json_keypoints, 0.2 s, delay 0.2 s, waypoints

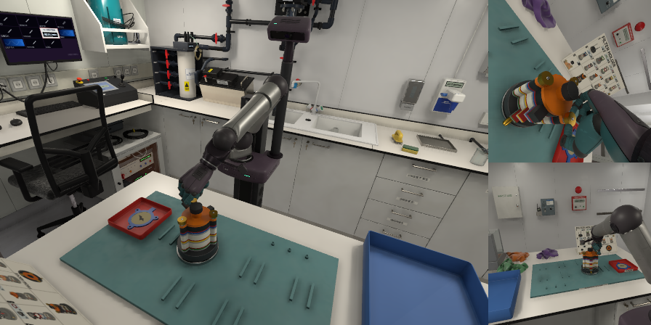R 587 74 163, -1 -34 -94, 100 -1 0, 9, tips 17 30 106, 18 64 107, 6 43 70, -10 40 62, -21 39 57. Base. Camera 1087 473 661, -81 -35 -47, -43 90 6
{"arm": {"points": [588.1, 115.7, 275.8, 572.5, 74.6, 163.2, 601.6, 74.2, 163.1], "thumb": [17.1, 29.8, 105.7], "index": [17.7, 64.5, 107.2], "middle": [6.4, 43.4, 70.4], "ring": [-9.7, 39.9, 62.4], "little": [-20.8, 39.1, 56.9]}, "base": [0.0, 0.0, 0.000]}

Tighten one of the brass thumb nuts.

{"arm": {"points": [599.2, 114.9, 276.5, 575.4, 79.8, 163.8, 594.1, 72.8, 163.8], "thumb": [20.8, 54.5, 91.7], "index": [24.0, 38.3, 90.2], "middle": [6.4, 43.4, 66.4], "ring": [-9.7, 39.9, 58.4], "little": [-20.6, 39.2, 53.2]}, "base": [0.2, 0.0, 0.000]}
